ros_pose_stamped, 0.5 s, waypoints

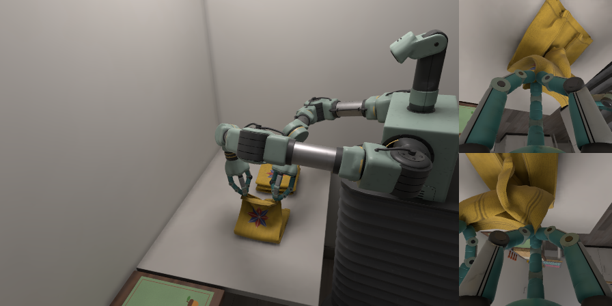R 425 85 154, 13 48 -87, -88 47 13, 0, tips 0 -8 147, 3 6 145, -6 4 147. L 554 99 154, -18 -1 -98, -35 -94 7, 2, tips 0 10 146, 9 -3 147, -7 -3 147. Base. Camera 72 969 871, 45 -75 -48, -88 -47 -10
right_pose: {position: {x: 0.4252, y: 0.0854, z: 0.1544}, orientation: {x: -0.483, y: 0.837, z: 0.183, w: 0.181}}
right_gripper: {position: 0.0000}
right_thumb: {thumb_x: 0.0000, thumb_y: -0.0081, thumb_z: 0.1466}
right_index: {index_x: 0.0033, index_y: 0.0059, index_z: 0.1450}
right_middle: {middle_x: -0.0055, middle_y: 0.0038, middle_z: 0.1474}
left_pose: {position: {x: 0.5543, y: 0.0988, z: 0.1540}, orientation: {x: 0.980, y: -0.178, z: -0.087, w: 0.022}}
left_gripper: {position: 0.0018}
left_thumb: {thumb_x: 0.0000, thumb_y: 0.0096, thumb_z: 0.1464}
left_index: {index_x: 0.0086, index_y: -0.0035, index_z: 0.1469}
left_middle: {middle_x: -0.0073, middle_y: -0.0029, middle_z: 0.1472}
base: {forward: 0.0000, left: 0.0000, turn_left: 0.000}

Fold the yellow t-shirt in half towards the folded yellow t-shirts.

right_pose: {position: {x: 0.4108, y: 0.1543, z: 0.1545}, orientation: {x: -0.525, y: 0.811, z: 0.193, w: 0.171}}
right_gripper: {position: 0.0432}
right_thumb: {thumb_x: 0.0000, thumb_y: 0.0223, thumb_z: 0.1243}
right_index: {index_x: -0.0272, index_y: -0.0161, index_z: 0.1139}
right_middle: {middle_x: 0.0300, middle_y: -0.0173, middle_z: 0.1108}
left_pose: {position: {x: 0.5379, y: 0.1814, z: 0.1550}, orientation: {x: 0.988, y: -0.125, z: -0.086, w: 0.026}}
left_gripper: {position: 0.0049}
left_thumb: {thumb_x: 0.0000, thumb_y: -0.0043, thumb_z: 0.1392}
left_index: {index_x: -0.0115, index_y: 0.0066, index_z: 0.1345}
left_middle: {middle_x: 0.0114, middle_y: 0.0071, middle_z: 0.1339}
base: {forward: -0.0004, left: -0.0195, turn_left: -0.092}
